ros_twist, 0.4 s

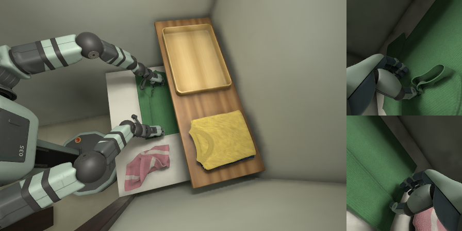R 567 52 35, 0 0 -100, 100 7 0, 37, tips 13 14 104, 17 64 105, 3 64 105, -10 64 102. L 610 354 22, -1 0 -100, -100 -5 1, 37, tips 12 -14 105, 18 -64 105, 3 -64 105, -11 -64 102. Base. Camera 545 -157 965, 14 30 -94, 98 -14 10

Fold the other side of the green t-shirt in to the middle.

right_twist: {linear: {x: 0.032, y: 0.002, z: 0.039}, angular: {x: 0.00, y: 0.00, z: 0.00}}
right_gripper: {position: 0.037}
right_thumb: {thumb_x: 0.000, thumb_y: 0.000, thumb_z: 0.000}
right_index: {index_x: 0.000, index_y: 0.000, index_z: 0.000}
right_middle: {middle_x: 0.000, middle_y: 0.000, middle_z: 0.000}
right_ring: {ring_x: 0.000, ring_y: 0.000, ring_z: 0.000}
left_twist: {linear: {x: 0.063, y: -0.001, z: 0.007}, angular: {x: 0.00, y: 0.00, z: 0.00}}
left_gripper: {position: 0.037}
left_thumb: {thumb_x: 0.000, thumb_y: 0.000, thumb_z: 0.000}
left_index: {index_x: 0.000, index_y: 0.000, index_z: 0.000}
left_middle: {middle_x: 0.000, middle_y: 0.000, middle_z: 0.000}
left_ring: {ring_x: 0.000, ring_y: 0.000, ring_z: 0.000}
cmd_vel: {linear: {x: 0.000, y: 0.000}, angular: {z: 0.000}}
